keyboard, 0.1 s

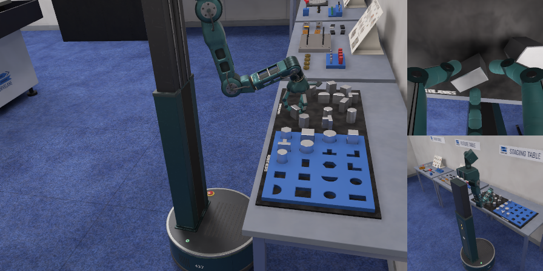R 358 824 1553, -1 100 0, -63 -1 -78, 48, tips 0 -32 153, 28 16 153, -28 16 152. Base. Camera 1708, -5 51 86, 100 10 0

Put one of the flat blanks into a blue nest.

> f3 x3 thumb 0 -2 0 index 2 1 0 middle -1 1 0
